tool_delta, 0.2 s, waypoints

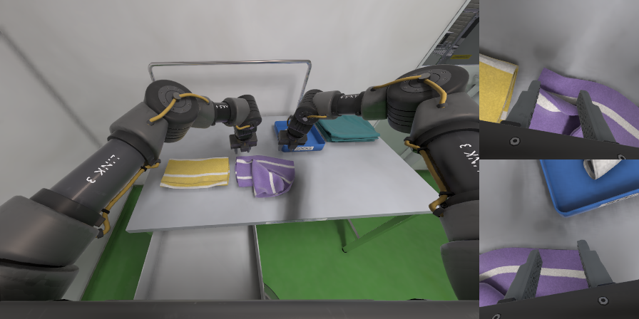R 220 523 561, -2 94 34, 100 3 -2, 46. L 12 526 548, -2 94 34, 99 -3 16, 47. Base. Head 0 47. Camera 1402, 0 73 68, 100 0 0

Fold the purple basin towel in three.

R500504500500504490500 L500500504500503510500 B500500500 E499500
